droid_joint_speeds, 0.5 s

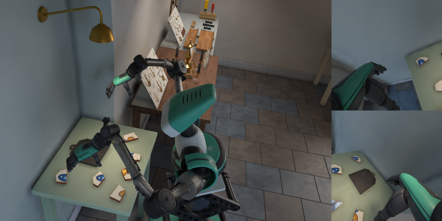R joints 22 120 40 114 115 -83 41, 434 -256 331, -1 0 -100, 100 0 -1, 96, tips 15 -12 123, 21 106 124, 4 106 125, -13 107 122, -28 104 102. L joints 126 48 -70 94 79 -98 43, 581 204 294, 0 0 -100, -100 0 0, 96, tips 15 12 123, 21 -106 124, 4 -106 125, -13 -107 122, -28 -104 102. Torso joints 124. Base. Camera 462 1171 1294, -16 -79 -59, -99 12 10

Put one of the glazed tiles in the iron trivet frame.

[-0.01, 0.03, 0.02, 0.00, 0.02, 0.01, 0.02, 0.00, 0.000, 0.000, 0.000, 0.000, 0.000, 0.000, 0.000, 0.000, 0.000, 0.000, 0.000, 0.000, 0.000, 0.000, 0.000, -0.01, 0.03, 0.01, 0.01, 0.01, 0.01, -0.01, 0.00, 0.000, 0.000, 0.000, 0.000, 0.000, 0.000, 0.000, 0.000, 0.000, 0.000, 0.000, 0.000, 0.000, 0.000, 0.000, 0.000, 0.002, -0.085, -0.350]
